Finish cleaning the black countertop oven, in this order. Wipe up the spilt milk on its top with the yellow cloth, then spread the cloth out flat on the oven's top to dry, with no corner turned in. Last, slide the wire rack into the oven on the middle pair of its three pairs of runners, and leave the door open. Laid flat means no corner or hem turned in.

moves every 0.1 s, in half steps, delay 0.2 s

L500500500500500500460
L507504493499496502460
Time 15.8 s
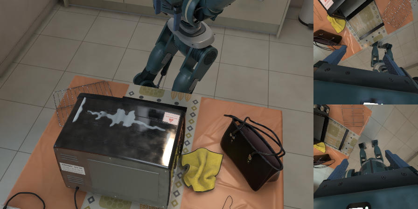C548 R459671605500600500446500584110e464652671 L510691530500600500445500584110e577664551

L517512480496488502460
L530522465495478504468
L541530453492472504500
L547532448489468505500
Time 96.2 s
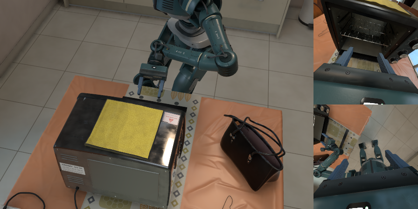C548 R459671605500600500446500584110e464652671 L495767509482541410402500520073e571734524

hold
hold
hold
hold
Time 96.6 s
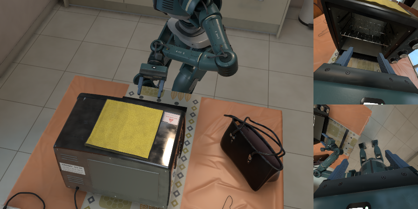C548 R459671605500600500446500584110e464652671 L495767509482541410402500520073e571734524

hold
hold
hold
hold
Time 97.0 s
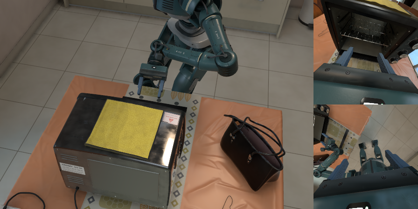C548 R459671605500600500446500584110e464652671 L495767509482541410402500520073e571734524

done
